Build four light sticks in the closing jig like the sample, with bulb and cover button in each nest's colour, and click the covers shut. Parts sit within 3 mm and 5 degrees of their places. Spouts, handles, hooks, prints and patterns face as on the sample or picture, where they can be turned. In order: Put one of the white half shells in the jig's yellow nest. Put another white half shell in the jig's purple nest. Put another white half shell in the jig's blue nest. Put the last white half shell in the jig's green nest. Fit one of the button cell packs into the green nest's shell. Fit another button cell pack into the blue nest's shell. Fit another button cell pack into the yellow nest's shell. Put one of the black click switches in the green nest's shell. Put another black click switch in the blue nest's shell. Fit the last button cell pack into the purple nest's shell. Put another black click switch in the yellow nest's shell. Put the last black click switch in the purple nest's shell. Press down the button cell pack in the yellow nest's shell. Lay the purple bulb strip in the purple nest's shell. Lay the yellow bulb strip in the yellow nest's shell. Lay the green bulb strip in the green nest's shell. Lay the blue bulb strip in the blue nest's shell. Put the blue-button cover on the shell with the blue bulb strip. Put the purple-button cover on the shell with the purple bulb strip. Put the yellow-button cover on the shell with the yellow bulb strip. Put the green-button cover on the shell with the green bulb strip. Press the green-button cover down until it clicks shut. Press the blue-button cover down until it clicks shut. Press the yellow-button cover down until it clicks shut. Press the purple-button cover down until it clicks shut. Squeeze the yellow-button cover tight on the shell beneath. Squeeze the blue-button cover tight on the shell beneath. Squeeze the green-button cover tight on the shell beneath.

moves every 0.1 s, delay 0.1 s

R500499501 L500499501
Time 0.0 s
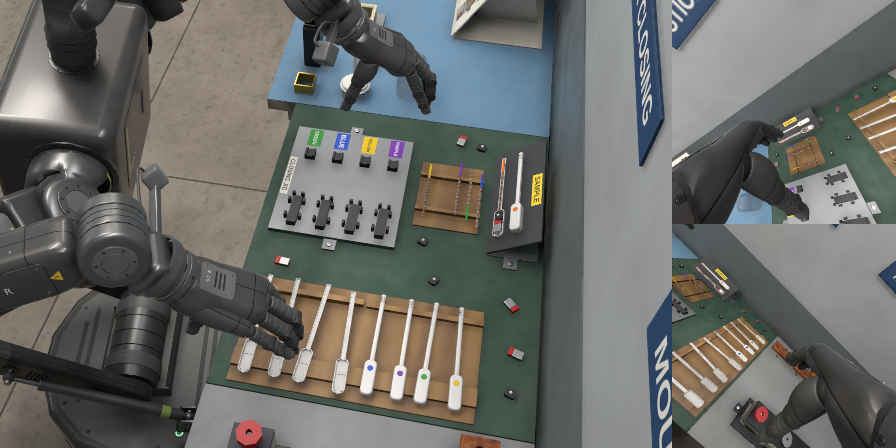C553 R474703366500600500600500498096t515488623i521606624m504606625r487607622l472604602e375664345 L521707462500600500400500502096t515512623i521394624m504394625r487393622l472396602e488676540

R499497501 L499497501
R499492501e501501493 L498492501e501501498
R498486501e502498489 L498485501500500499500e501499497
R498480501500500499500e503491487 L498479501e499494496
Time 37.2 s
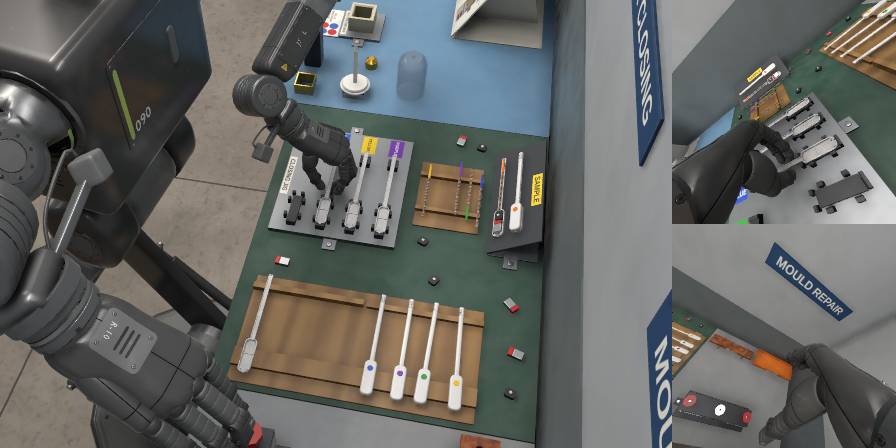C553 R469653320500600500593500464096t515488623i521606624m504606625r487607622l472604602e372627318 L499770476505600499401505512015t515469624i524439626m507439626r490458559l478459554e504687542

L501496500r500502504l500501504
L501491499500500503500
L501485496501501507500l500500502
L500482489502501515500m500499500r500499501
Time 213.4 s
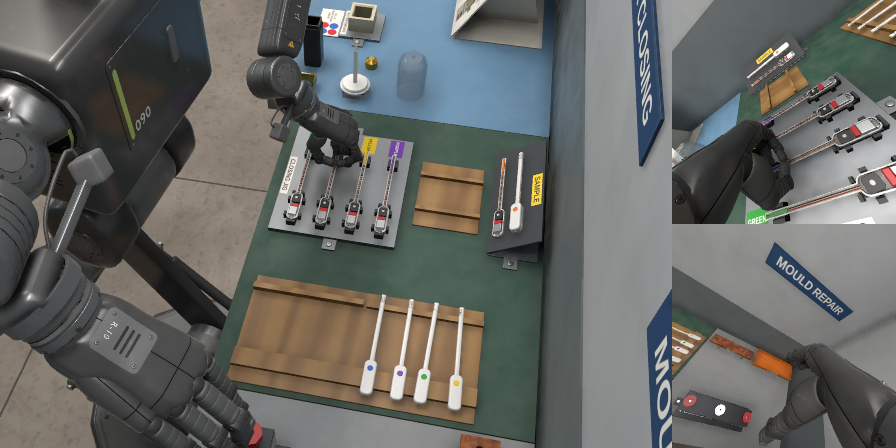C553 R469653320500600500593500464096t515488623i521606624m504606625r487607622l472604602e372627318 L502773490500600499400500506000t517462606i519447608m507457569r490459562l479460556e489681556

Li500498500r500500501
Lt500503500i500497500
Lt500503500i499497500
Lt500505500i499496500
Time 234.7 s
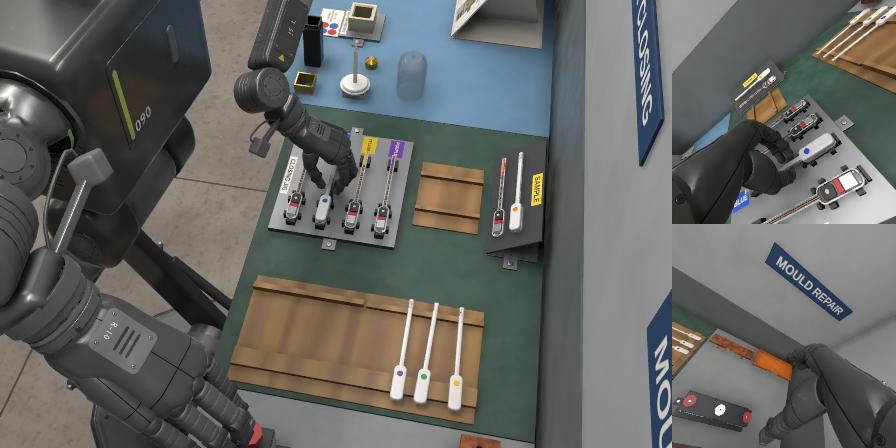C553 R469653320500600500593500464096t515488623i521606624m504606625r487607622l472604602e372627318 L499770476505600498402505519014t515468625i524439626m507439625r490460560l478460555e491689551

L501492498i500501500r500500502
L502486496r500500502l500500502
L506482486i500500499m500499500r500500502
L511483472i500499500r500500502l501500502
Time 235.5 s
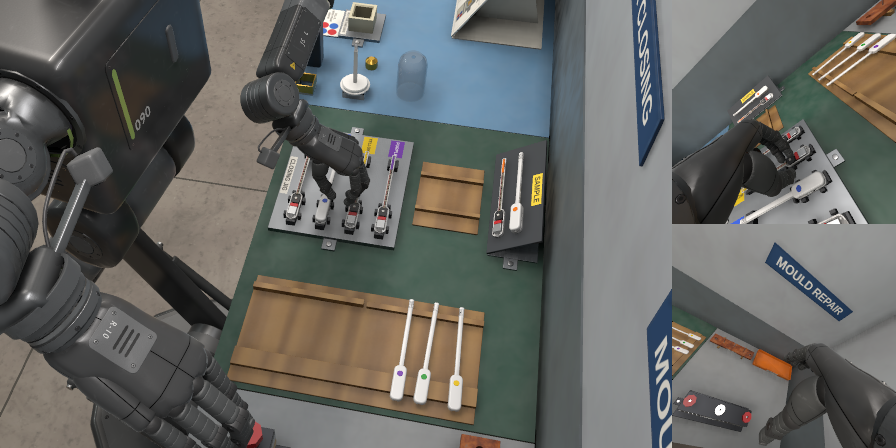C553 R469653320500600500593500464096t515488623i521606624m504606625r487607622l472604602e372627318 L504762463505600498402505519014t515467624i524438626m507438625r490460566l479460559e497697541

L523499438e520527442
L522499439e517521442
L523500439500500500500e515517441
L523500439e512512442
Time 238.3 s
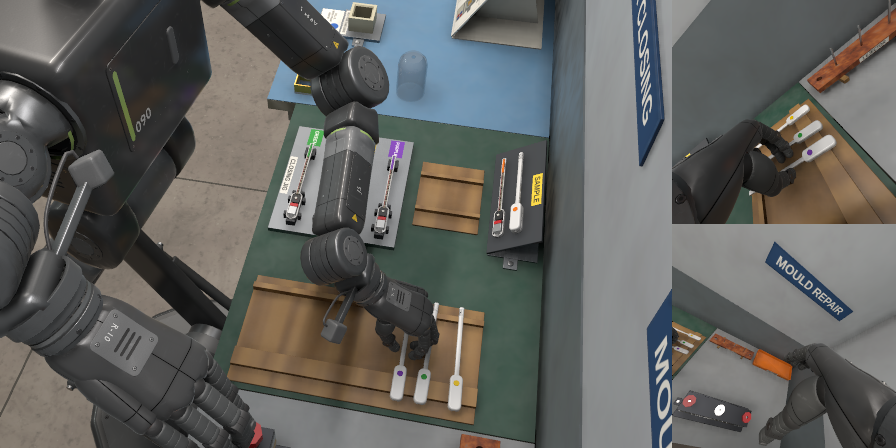C553 R469653320500600500593500464096t515488623i521606624m504606625r487607622l472604602e372627318 L528771395504600499402504520014t515467624i524438626m507438625r490460566l478461559e508713480

L500507500
hold
L500502501
Lt500498501i500504500m500503500
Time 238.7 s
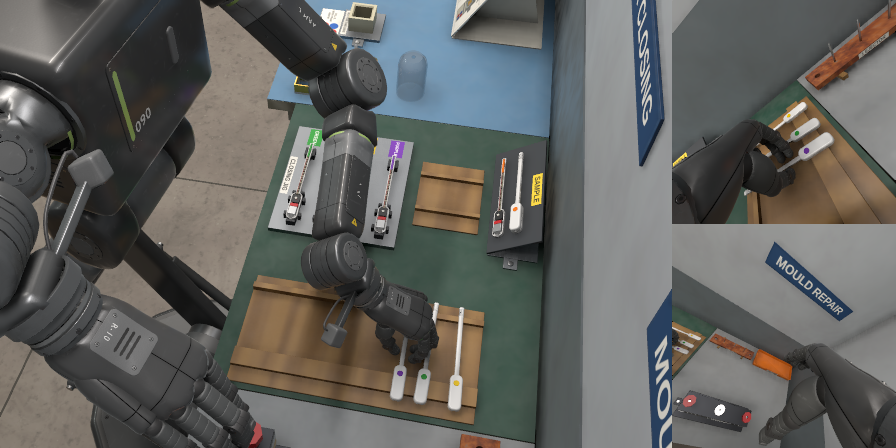C553 R469653320500600500593500464096t515488623i521606624m504606625r487607622l472604602e372627318 L528773395504600499402504520014t515467624i524438626m507438625r490460566l478461559e507714479

Lt500496501i500506500m500506500
Lt500496500i500507500
Lt501493500i499507500m500506500
Lt501493499i499506499m500506499
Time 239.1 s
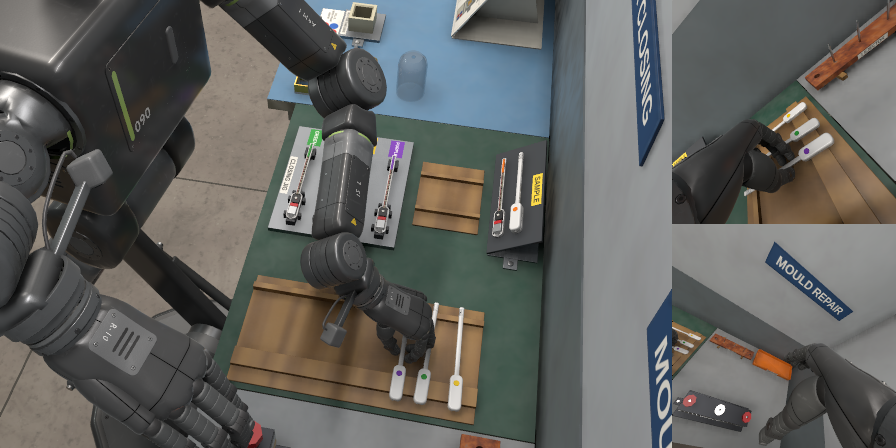C553 R469653320500600500593500464096t515488623i521606624m504606625r487607622l472604602e372627318 L528773394504600499402504520007t514465625i524444626m507444626r490460566l478461559e507714479

Lt501496499i499503499m499501499
Lt501492497i499504498m499502498r500500498l501500499
Lt501491497m499502498r500500497l501500497
Lt501489497i499505499m500504499
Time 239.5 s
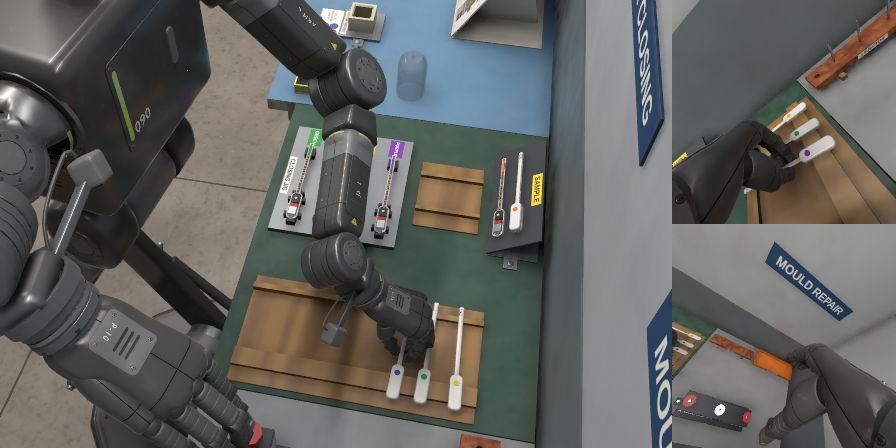C553 R469653320500600500593500464096t515488623i521606624m504606625r487607622l472604602e372627318 L528773394504600499402504520005t514465625i524446626m506445625r490460565l479461559e507714479

Lr500500497l501500497
Lr500500497l500500498
hold
Lr500500497l500499498
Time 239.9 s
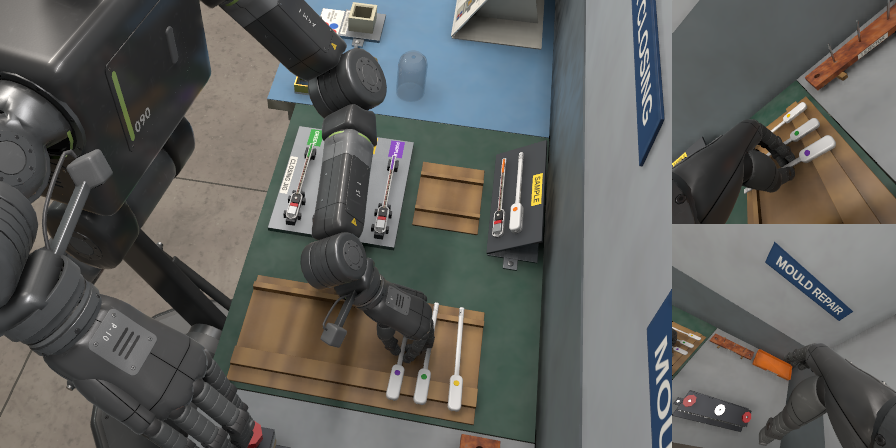C553 R469653320500600500593500464096t515488623i521606624m504606625r487607622l472604602e372627318 L528773394504600499402504520004t514464625i524446626m506445626r490460561l479461555e507714479

hold
L501501502
L501500502t501490497r500499499l500499499
L501494502
L501485504
L500477511
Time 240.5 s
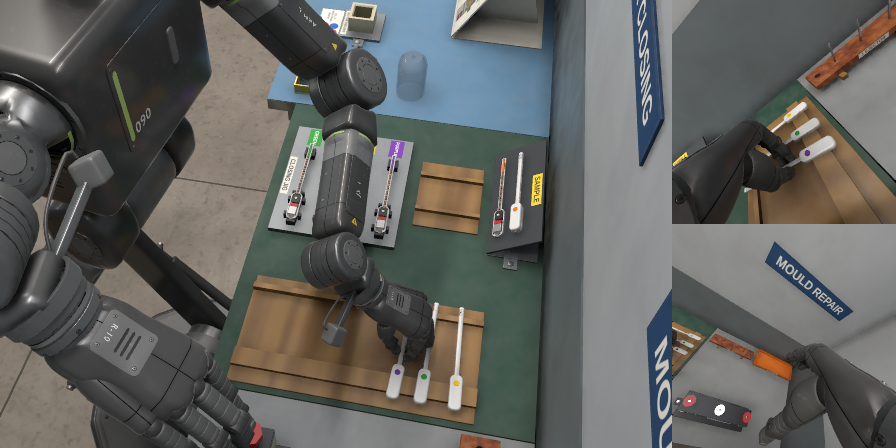C553 R469653320500600500593500464096t515488623i521606624m504606625r487607622l472604602e372627318 L528773395504600499402504520004t514464625i524446627m507445626r490459559l479459553e507714479

L499475524
L499479538e509493537
L498486551i499505498m499505498r499499499e506492548
L498493557e502491554
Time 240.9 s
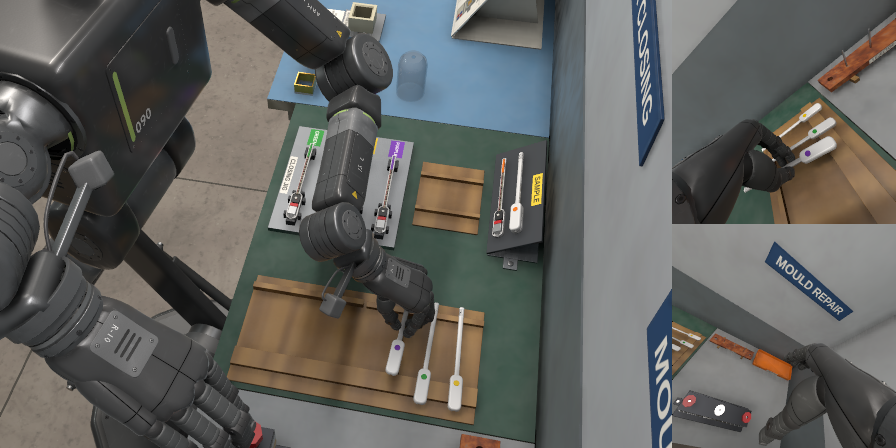C553 R469654319500600500593500464096t515488623i521606624m504606625r487607622l472604602e372627318 L528763403504600499402505520004t514464625i524446627m507445626r490459559l478459553e510712488

L497498560e497490557
L497500559e494487558
L497500559499500501500e492483557
L498500559e489479557
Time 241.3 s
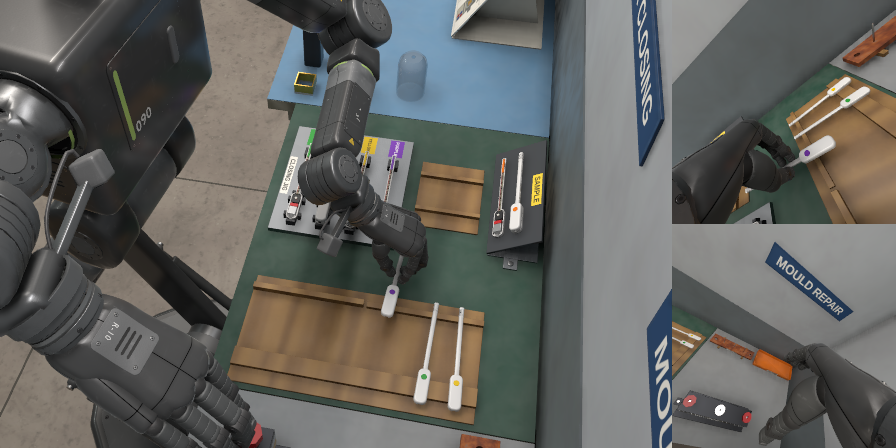C553 R469653320500600500593500464096t515488623i521606624m504606625r487607622l472604602e372627318 L526762426504600499402504520004t514464625i524446626m506445626r490458558l478459553e509707511

L498501559e486475555
L498501558500499500500e484472551
L498504556e483470547
L498506550
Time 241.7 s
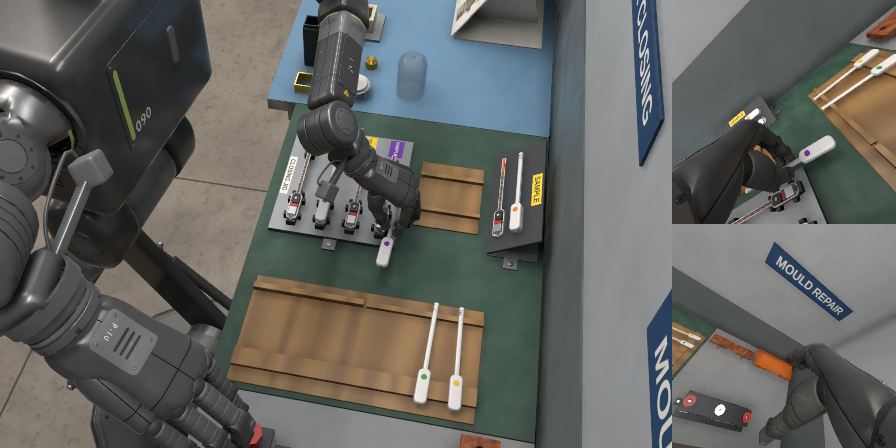C553 R469653320500600500593500464096t515488623i521606624m504606625r487607622l472604602e372627318 L525762450504600498402504520004t514464625i524446626m506445626r490458558l478459553e504698533

L499507542
L499507532
L499507523
L500505514
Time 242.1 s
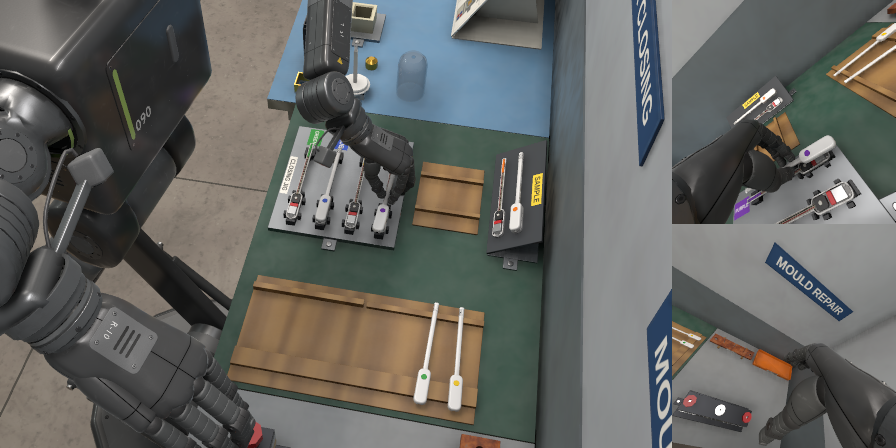C553 R469653320500600500593500464096t515488623i521606624m504606625r487607622l472604602e372627318 L524765467504600498402504519004t514464625i524446626m506445626r490458558l478459553e498688547

L501503507
L501501503
hold
hold
